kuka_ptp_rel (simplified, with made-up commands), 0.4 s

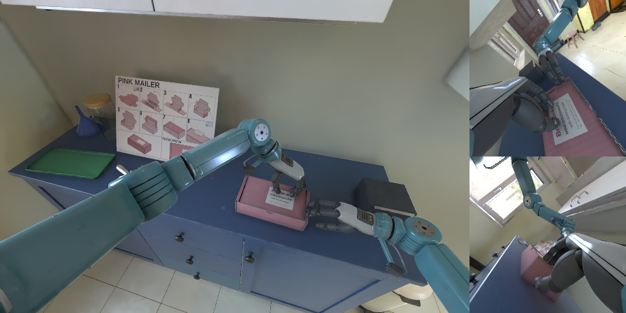R joints 21 34 -19 80 123 -66 -94, 462 -160 851, 19 71 -68, 16 66 73, 40, tips 15 19 125, 21 74 125, 4 75 125. L joints 67 0 -59 54 79 -69 -50, 526 -75 875, -4 -4 -100, 0 100 -4, 26, tips 15 -26 125, 21 -66 126, 4 -67 126. Torso joints 302. Base. Head 10 44. Camera 149 15 1362, 71 13 -69, 18 -98 0

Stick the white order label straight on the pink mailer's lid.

R: GRIP(24.2)
R: SET_middle({middle_x 0.8, middle_y -0.9, middle_z 0.3})
L: PTP_REL {A1 -2.48, A2 4.65, A3 -2.83, A4 11.69, A5 -1.10, A6 1.08, A7 7.30}
L: GRIP(23.9)
